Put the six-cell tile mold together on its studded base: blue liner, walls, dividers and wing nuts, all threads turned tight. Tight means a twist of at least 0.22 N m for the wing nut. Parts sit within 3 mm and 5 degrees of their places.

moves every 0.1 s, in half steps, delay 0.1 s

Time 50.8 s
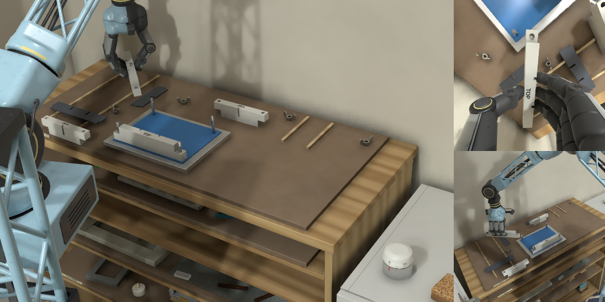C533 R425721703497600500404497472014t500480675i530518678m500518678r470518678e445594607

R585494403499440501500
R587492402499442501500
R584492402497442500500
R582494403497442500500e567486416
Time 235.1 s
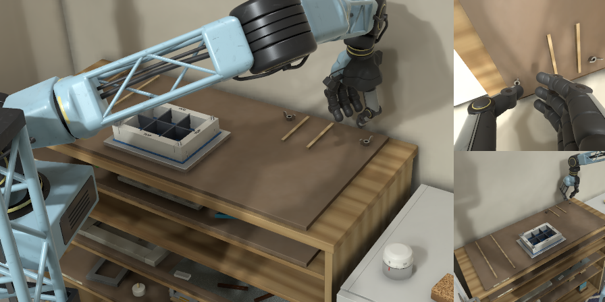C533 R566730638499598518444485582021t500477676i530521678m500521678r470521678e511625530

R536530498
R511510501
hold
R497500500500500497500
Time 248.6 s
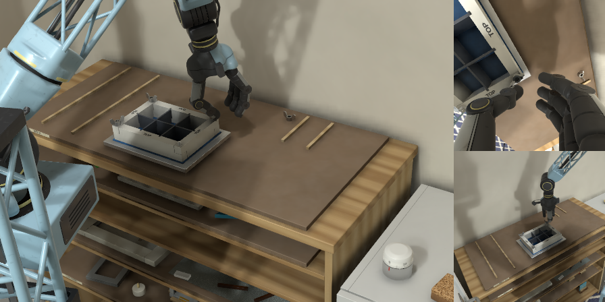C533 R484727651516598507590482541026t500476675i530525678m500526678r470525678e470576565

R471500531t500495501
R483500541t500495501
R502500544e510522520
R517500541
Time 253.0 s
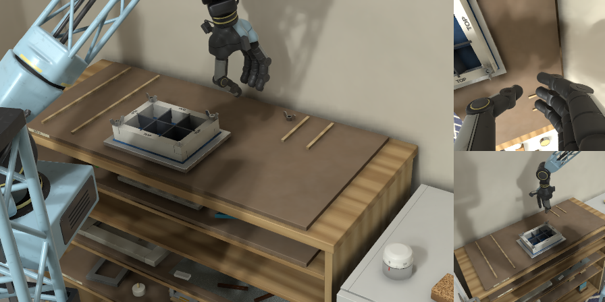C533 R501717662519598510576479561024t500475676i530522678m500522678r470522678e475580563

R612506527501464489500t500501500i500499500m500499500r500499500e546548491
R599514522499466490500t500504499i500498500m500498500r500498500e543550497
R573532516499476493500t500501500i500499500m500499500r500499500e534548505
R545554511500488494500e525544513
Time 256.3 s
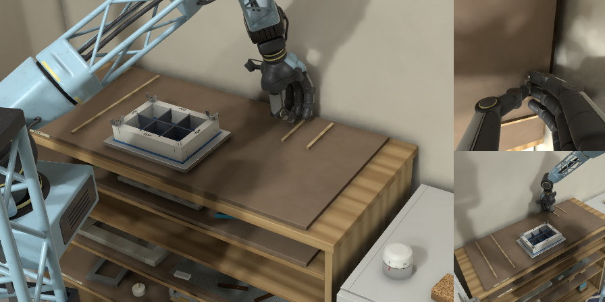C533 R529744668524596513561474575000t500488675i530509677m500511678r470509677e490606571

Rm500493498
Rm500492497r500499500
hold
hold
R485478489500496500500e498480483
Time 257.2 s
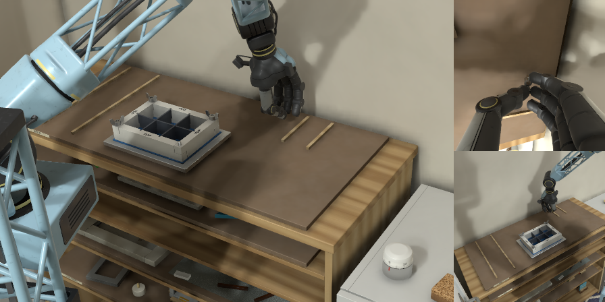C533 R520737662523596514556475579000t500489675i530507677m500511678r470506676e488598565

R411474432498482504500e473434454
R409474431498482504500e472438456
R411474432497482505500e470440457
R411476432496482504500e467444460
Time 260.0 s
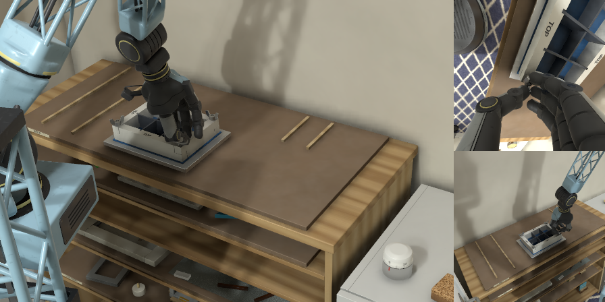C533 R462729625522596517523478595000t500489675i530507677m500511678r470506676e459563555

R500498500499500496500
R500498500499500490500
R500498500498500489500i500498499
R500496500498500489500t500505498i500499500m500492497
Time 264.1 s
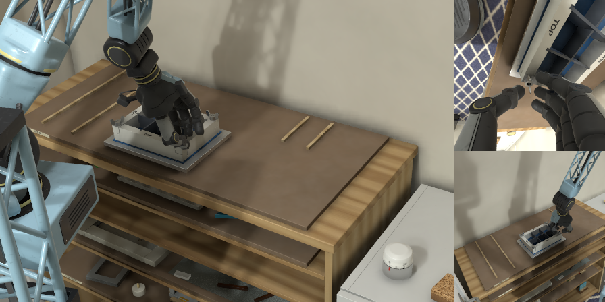C533 R462729625533593516520477595020t500477676i530523678m500521678r470518677e456563561

Rm500502500
Rt500499500i500498500r500502500
R497498503r500501500
R481490509499500508500e499496490
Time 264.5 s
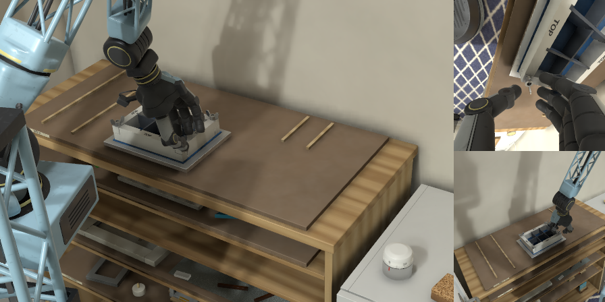C533 R462729625533593516520477595029t500473676i530526678m500525678r470525678e456563561

R465482518500500516500e498490483
R464486526502498520500
R472496535500498521500
R489502539500498521500
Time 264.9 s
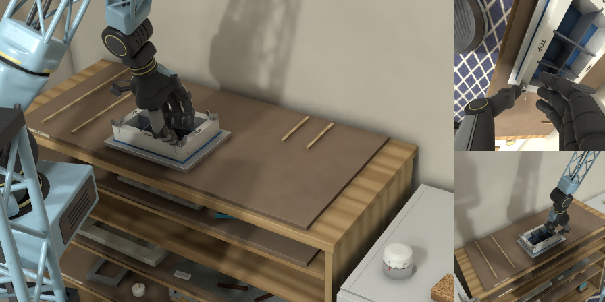C533 R455726629523596516521479595030t500473676i530526678m500525678r470525678e456562559

R506502543500498521500
R522502537501498523500
R536502529502498520500
R546500513502498514500t500502500
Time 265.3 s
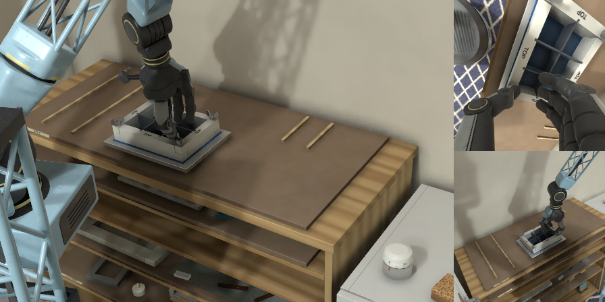C533 R457727637508598516523482596031t500471676i530526678m500525678r470525678e466568556

R544500496e542524463
R537502478t500502500e522508467
R528502465t500501500e508496469
R513502457e497488473
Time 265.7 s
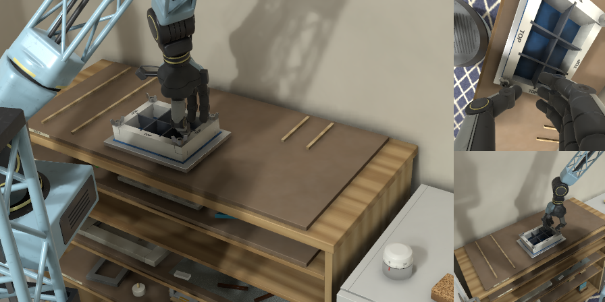C533 R465727636503599517524483596028t500474676i530526678m500525678r470525678e475573548

R497502454t500498500e489482478
R478502460t500497501e481480490
R465502472t500495501e476480503
R458502489e476486516
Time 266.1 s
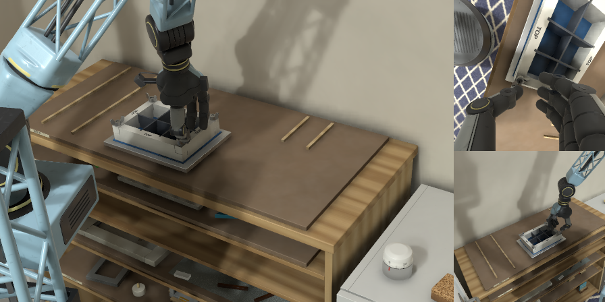C533 R463727628504598517523482596026t500476675i530526678m500525678r470525678e473570544

R458500507t500495501e480492526
R464500526e490502531
R476500537t500498500e498510531
R493502541e507516526
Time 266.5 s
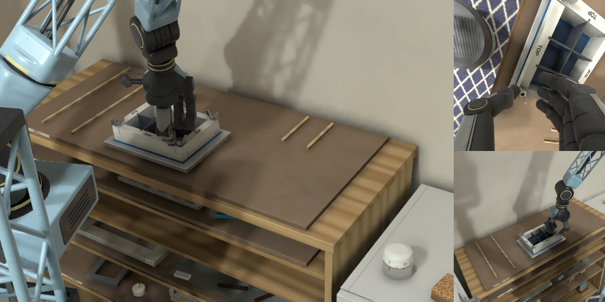C533 R456727630504598517523483596033t500470676i530526678m500525678r470525678e469567548

R509500540t500501500e516520518
R526500533t500503499e521522506
R537500521t500504499e522518494
R542500503t500505499e521512484
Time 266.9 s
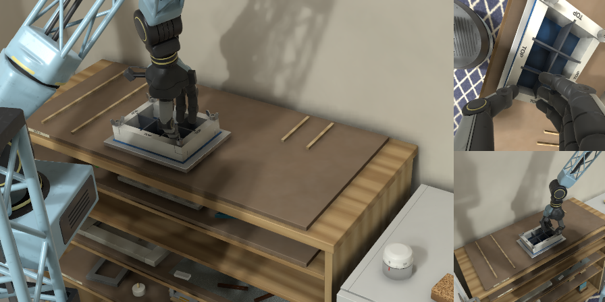C533 R458727638503599517523483596034t500468676i530526678m500525678r470525678e472571552

R541500486t500505499e516506475
R533500471t500504499e509498471
R521502460t500502500e500490470
R503502455t500499501e492484475
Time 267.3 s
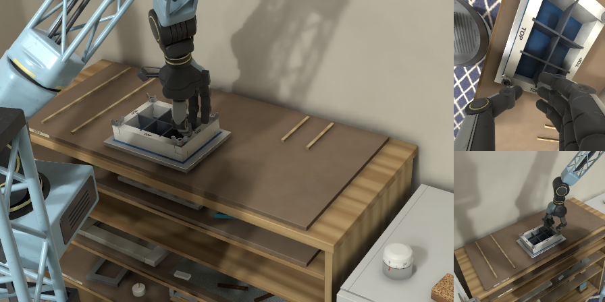C533 R465727635503598517524483596027t500475675i530526678m500525678r470525678e475573548

R486502457e484480485
R469500468t500495502e477480499
R460502482e477482510
R456502502t500494501e479490521
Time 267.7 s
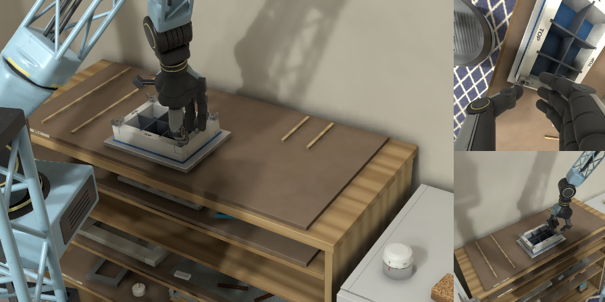C533 R462727627504598517523483596027t500476675i530526678m500525678r470525678e472569544

R459500517e484496527
R470500532t500497500e492506531
R485500540t500499500e504514529
R503500543e513520521
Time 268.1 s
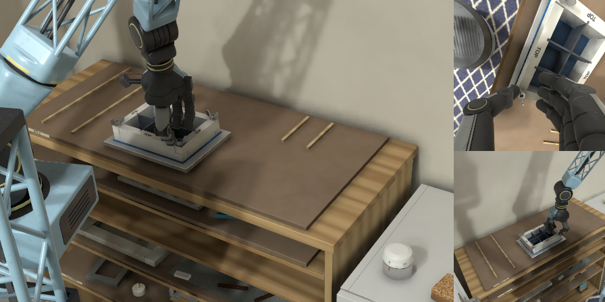C533 R455727631504599517523483596033t500469676i530526678m500525678r470525678e469568549

R519500539t500502500e519520513
R534500526t500503499e521520500
R542500511t500504499e522516489
R543500491t500505499e518508478
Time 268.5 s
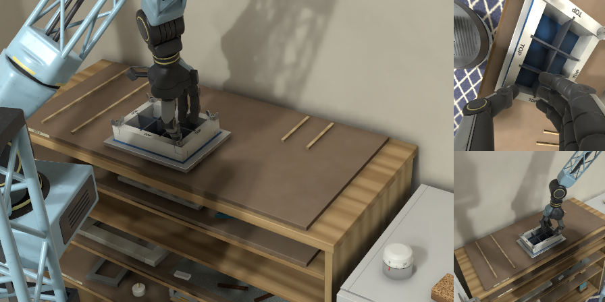C533 R460727638503599517523483596033t500469676i530526678m500525678r470525678e472572552

R538500477t500504499e513500472
R526502463t500502500e505494469
R510502457e496488471
R491500457e486482481
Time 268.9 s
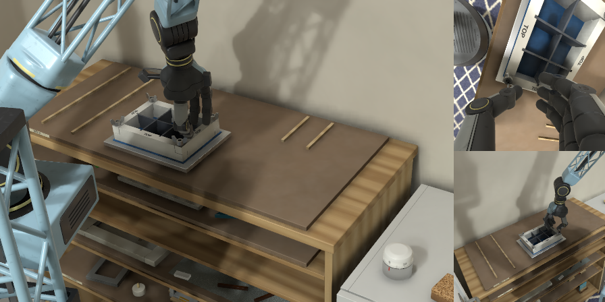C533 R466727633503598517524483596026t500476675i530526678m500525678r470525678e475573547

R477500462t500497501e479478492
R465502475t500496501e476480506
R458502492t500495502e478486517
R457500512t500495502e483494526
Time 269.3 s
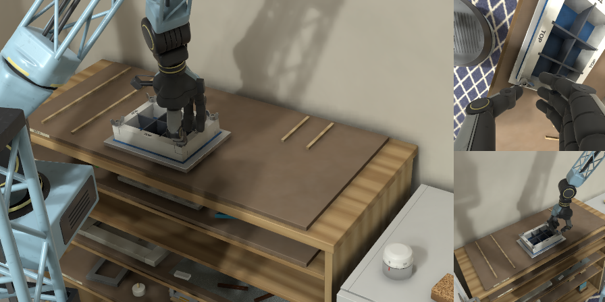C533 R461727627504598517523482596027t500475675i530526678m500525678r470525678e472569545

R463500527t500496501e490502531
R478500538e500510530
R496500544e508516525
R515500541t500502499e516520515
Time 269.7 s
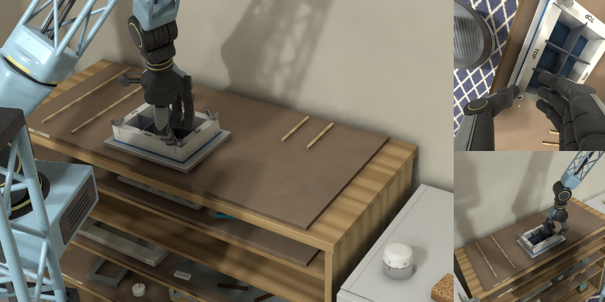C533 R455727633504599517523483596034t500469677i530526678m500525678r470525678e469568550

R528500531e521522506
R537500518t500504499e523518493
R542500503t500504499e519512483
R539500484t500504499e514504474
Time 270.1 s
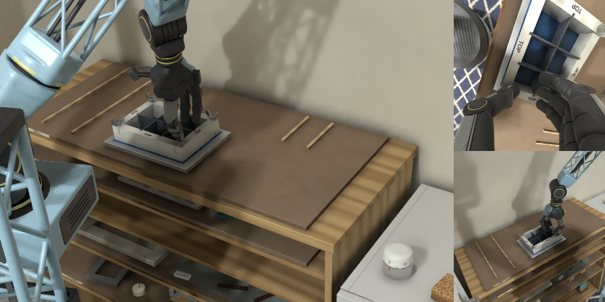C533 R461727638503599517524483596032t500470676i530526678m500525678r470525678e473573552

R533500468t500503499e510496469
R517500459e500488470
R501502453e490484477
R483502459t500497501e481480487
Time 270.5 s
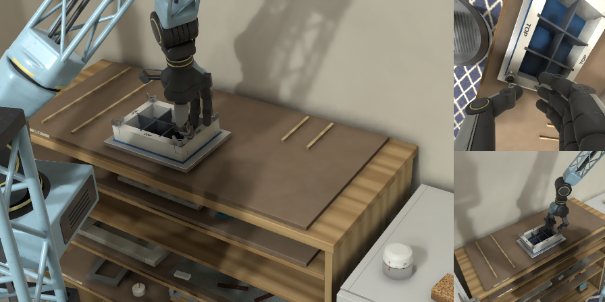C533 R466727632503598517523483596026t500476674i530526678m500525678r470525678e475572546

R471500470e477480499
R460502485t500495502e478484511
R457500500t500495502e480490520
R470500505t500495501e488494516
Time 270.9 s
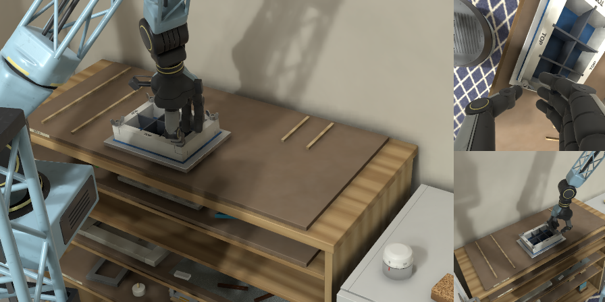C533 R460728627504598517523483596028t500474676i530526678m500525678r470525678e471568545

R487500503t500497501e495498507
Re500502500
hold
R500498500499498499500t500503499i500499500m500498500r500498500
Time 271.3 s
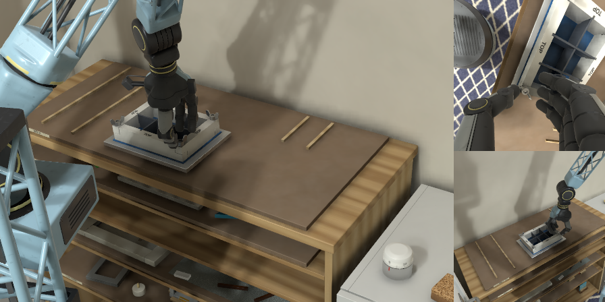C533 R457728628504598517523483596032t500470677i530526678m500525678r470525678e469568547

R501486499496482498500t500507499i500496500m500495500r500495500
R503474497492464497500t500507499m500495500
R504476496487446498500t500506500i500496500e545528466
R504486496486436499500t500503499i500499500e557542471
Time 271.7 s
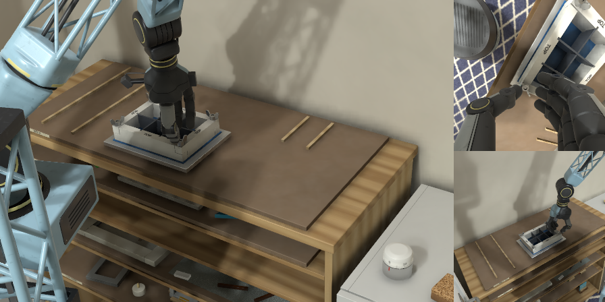C533 R458724627503599513506486599023t500475676i530523678m500521678r470521678e471568544

R504492496484430500500t500505498i500498499m500497499r500497499e558548478
R504494496486432502500t500501500i500501500m500499500r500501500e548544485
R500496497491456502500t500503500i500499500m500498500r500499500
Rt500504499i500498500m500498499r500498499
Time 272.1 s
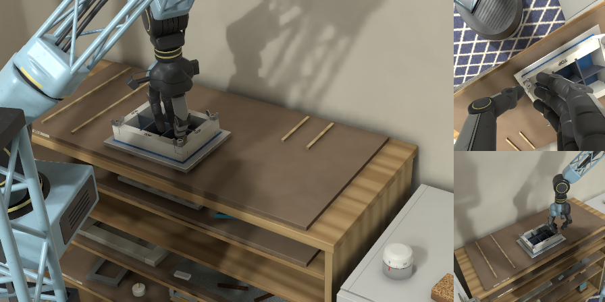C533 R458722626499600504459496591017t500478675i530521677m500519678r470520678e482577539

Rt500499500i500499500m500501500r500500501
Rt500498501i500499501
R500502500r500501501
R492512497499502499500
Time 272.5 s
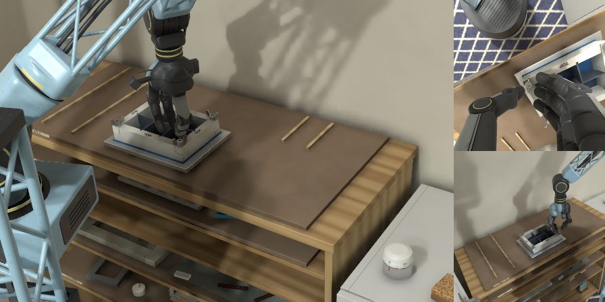C533 R458722626498600503457496590017t500479675i530520678m500519678r470520678e483578539

R483522493
R485526495500502500500e503508516
R495524497e509512510
R501522499e508512509
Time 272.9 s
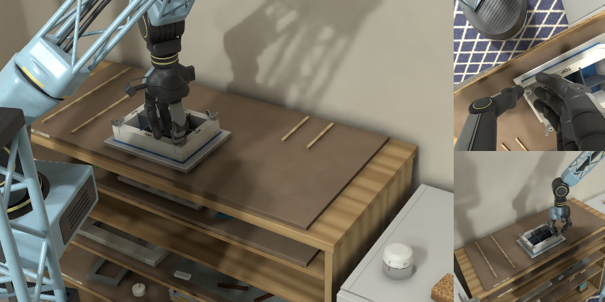C533 R456727625499600503458497591019t500478676i530520678m500520678r470520679e483579542

R500520500t500502500i500497500m500499500r500497500e505510512
R499512501501502499500t500506500i500494500m500495500r500494500e502506509
R500504500501506499500
R500500500500508500500t500506500i500494500m500495500r500494500
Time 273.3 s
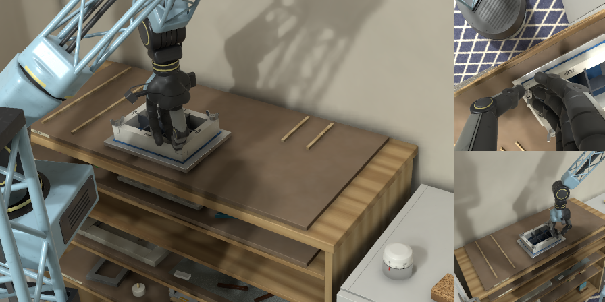C533 R456730625499600503459496591013t500481676i530516679m500517678r470517679e484581544

R499500501500508500500t500506500i500494500m500495500r500494500
R499500501500508500500t500505500i500494500m500495500r500494500
R499500501500508500500t500500499i500494499m500495500r500494499
R499500501500510500500t500500499m500495500r500498499
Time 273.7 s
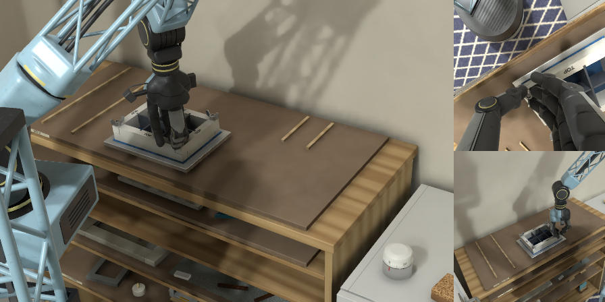C533 R456730625499600503465497593003t500485677i530509679m500512678r470511679e484580545

R500500503500514500500t500506498m500499499r500496498
R499498501500520500500t500516494i500494497m500495497r500492497
R500498503500530500500t500524489i500490495m500491495r500488495
R499498508500554500500t500524487i500489495m500487494r500487494e475482520
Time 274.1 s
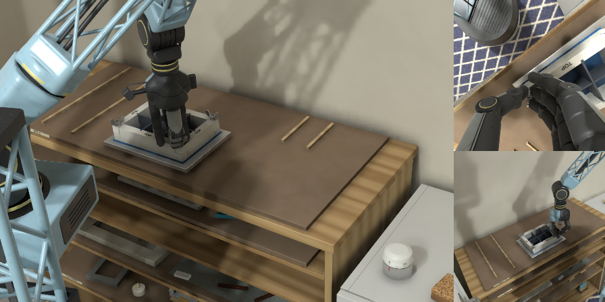C533 R456730625499600503476497597000t500489675i530504676m500511678r470508678e482579546

R499498511500578500500t500522488m500484493
R502498514499590499500m500483493r500489495e457472536
R503498513500592497500t500520489e455472534
R506498513500594497500e457474533
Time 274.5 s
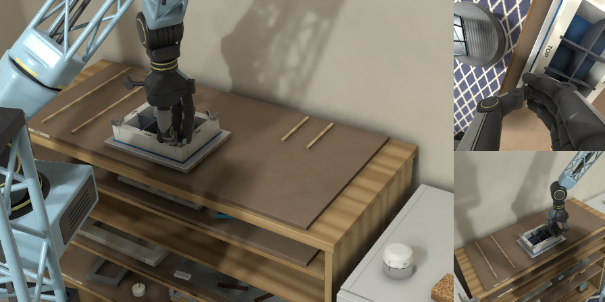C533 R456730627501600502532497595000t500491674i530495672m500511678r470506677e475574551

R508498512501594499500m500482492r500490496
R509496510500596500500
R512496508500600500500e456480531
R514498507499602499500e459482529
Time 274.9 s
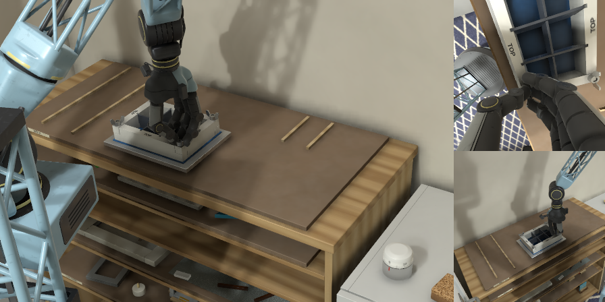C533 R457730629502600501585497552000t500491674i530495672m500511678r470506678e466569558

R515498505500602497500e460484527
R515496502500600497500e460484524
R516496500499600499500e462486523
R513498499500580500500e471490518
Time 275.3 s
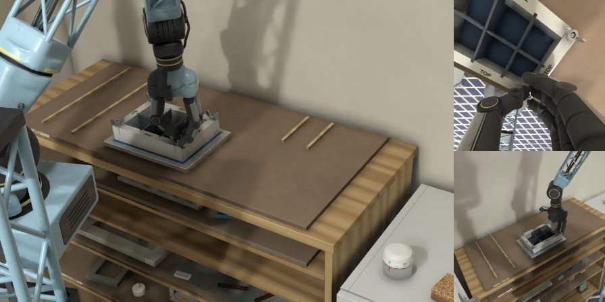C533 R460730630503600499598497482000t500490675i530495672m500510678r470508678e458566564

R508498501501542499500m500484493r500486494e484494509
hold
hold
hold
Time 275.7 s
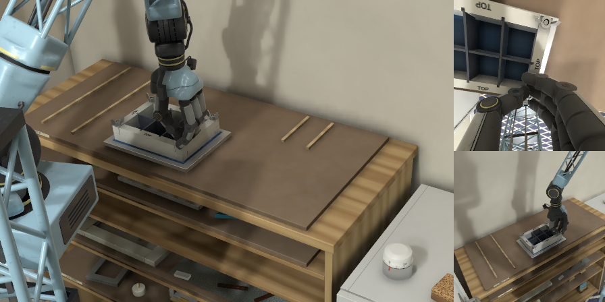C533 R461730629503600498590497456000t500490675i530495672m500510678r470509679e454565566

R507498499500528500500
R511498498500556500500
R512498495500568500500
R510498494501564499500t500522489m500485493r500483492e483494507
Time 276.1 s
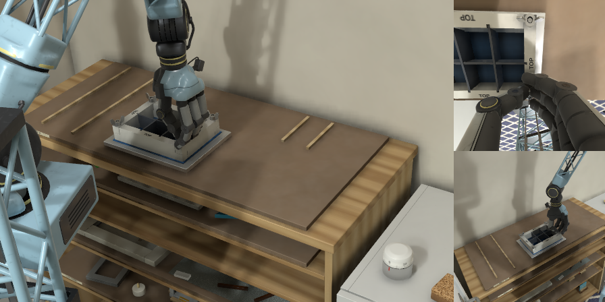C533 R461730629502600497577497436000t500489675i530495672m500509678r470510679e452564568

R509498495501542499500e490496504
hold
Rm500487494r500480491
hold
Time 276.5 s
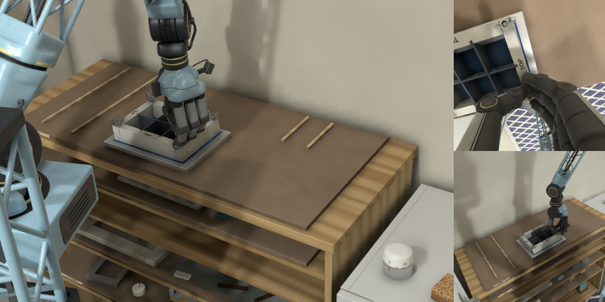C533 R462730628502600497560497420000t500488676i530495672m500509677r470512680e450563569

Rt500518491m500490495r500484493
R506500500500500500500t500506498m500497499r500494498
R506500500500498500500t500499500m500501500r500501500
R504500499500496500500i500501500
R504502499500494500500i500502500m500501500r500501500
R501502499500492500500t500500499m500501500r500501500
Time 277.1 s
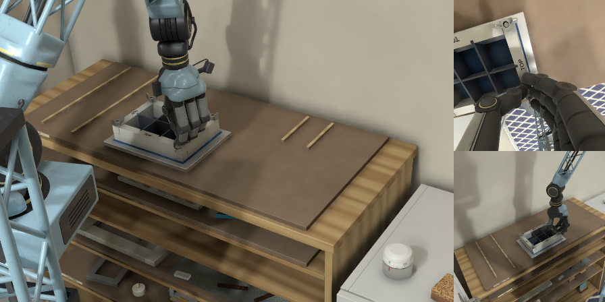C533 R462730629502600497562497421001t500485677i530495672m500510678r470514680e450563569

R501502499500492500500t500498499i500504500m500503500r500503500
R501500499500490500500t500494499i500512502m500507500r500506499
R500496500500490500500t500490499i500519504m500509500r500507498
R497490500500490500500i500518505r500505499
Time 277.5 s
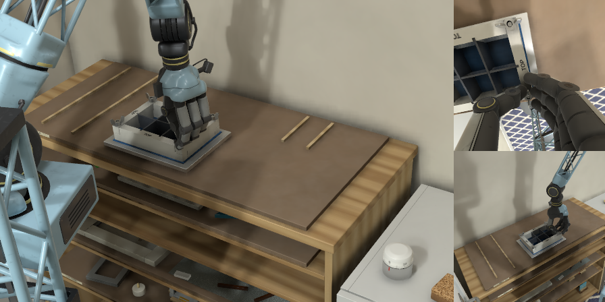C533 R463730629502600498566497425006t500483676i530500673m500513678r470516680e451564568

R497484500500490500500t500496500i500512503r500502499
R500476500t500500501i500507502
R500472500
R500480500
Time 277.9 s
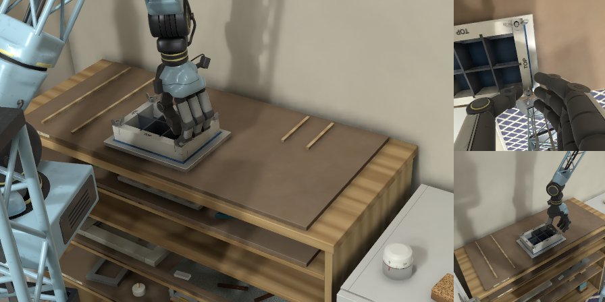C533 R462727629502600498571497429020t500476675i530518677m500519678r470520678e450562566

Rt500501500
hold
hold
R490474504500490500500
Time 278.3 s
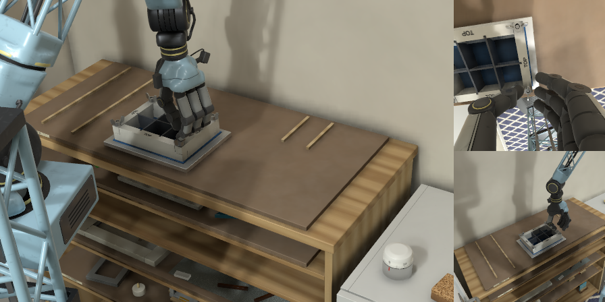C533 R462724629502600498571497429019t500477676i530519678m500520678r470520678e449561565

R480452510500476500500e489480470
R475458514499456501500
R474482515500440503500
R469498519500430503500
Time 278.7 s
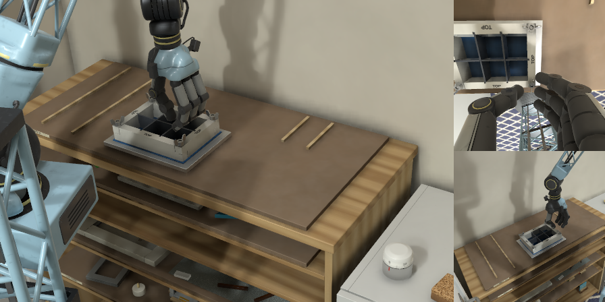C533 R459717630503600498582497443019t500477676i530519678m500520678r470520678e448558560

R463500519500428503500e524512497
R459500520500430503500e528516499
R463500522500430503500
R463500522500430503500
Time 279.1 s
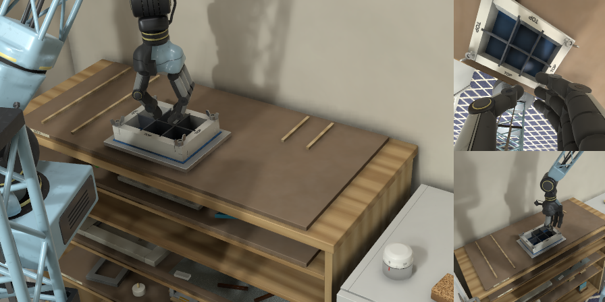C533 R451717635502600499600498490019t500477676i530519678m500520678r470520678e452560560

R460500522503430503500
R462500520503430503500e527520503
R465500520501428501500e531522505
R463500522501428501500e529524509
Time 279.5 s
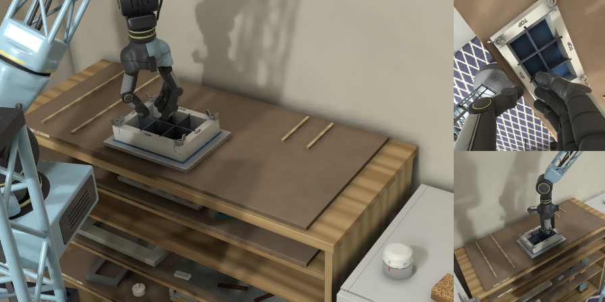C533 R443717639501600500591499541019t500477676i530519678m500520678r470520678e456563561

R462500523501430501500e528524510
R462500520501430501500e526526512
R462500520501430501500e526526512
R462500520501430501500e526528514
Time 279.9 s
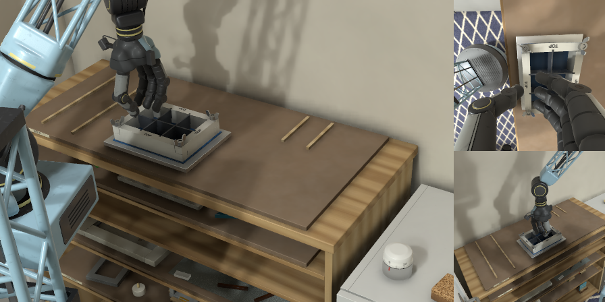C533 R436717644500600501558499582019t500477676i530519678m500520678r470520678e462568563

R462500520503430500500e526530514
R465502521503430500500e525532516
R465502520503430500500e526534517
R468502518501430499500e526534517
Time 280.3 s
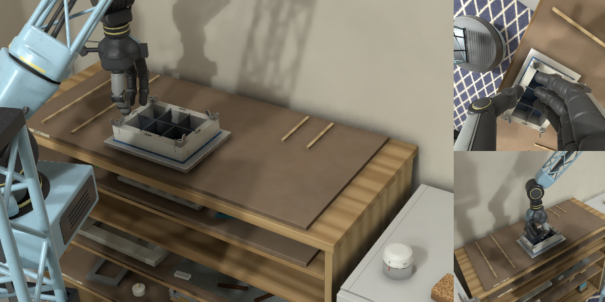C533 R428717648499600503510498599019t500477676i530519678m500520678r470520678e467574566

R471506515501432499500
R471522515501446501500
R474534515501462501500
R482528510500480500500
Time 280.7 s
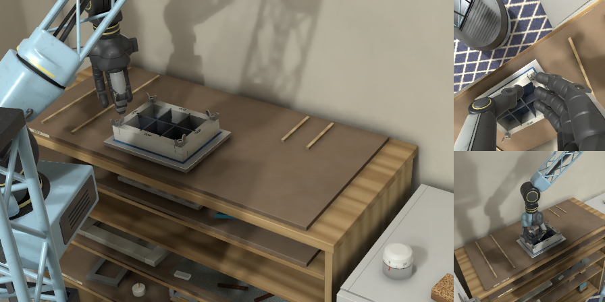C533 R421719652499600503463496593019t500477676i530519678m500520678r470520678e472582571

hold
hold
hold
R490510495500502500500
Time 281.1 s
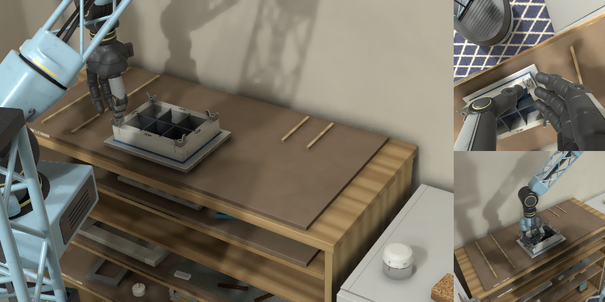C533 R419722653498600503455497589019t500477676i530519678m500520678r470520678e472585574

R482520492
R483524493500502500500e496508514
R493524495e502512511
R500524497e504512510
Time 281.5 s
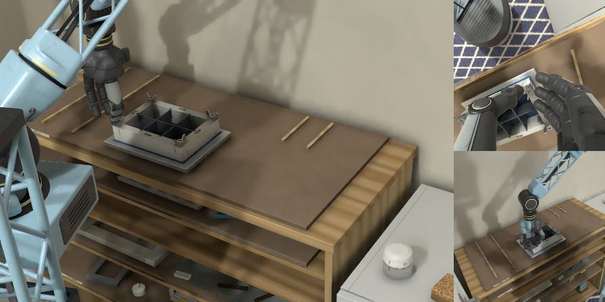C533 R416726652498600503456497590019t500477676i530519678m500520678r470520678e471586577

R500520500t500502500i500499500m500499500r500499500e504510510
R499512501501502499500t500505500i500496500m500496500r500496500e501506507
R500504500501506499500t500505500e497500503
R500500500500508500500t500505500i500496500m500496500r500495500e496496501
